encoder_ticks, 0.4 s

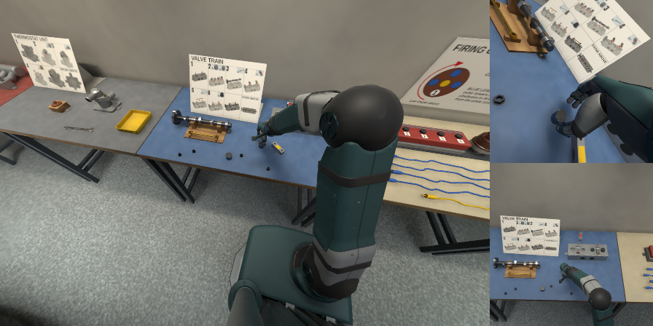R joints -25 26 114 3 0, 552 251 55, 0 0 -100, 90 43 0, 45, tips 15 17 124, 22 77 125, 4 76 125. Torso joints 602. Base. Camera 7 191 680, 52 14 -84, 26 -97 0
1758,2348,3346,2077,2046,45,15,17,124,22,77,125,4,76,125,602,0,0,2048

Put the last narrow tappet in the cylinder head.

1757,2383,3349,2039,2047,45,15,17,124,21,77,125,4,77,125,602,0,0,2048
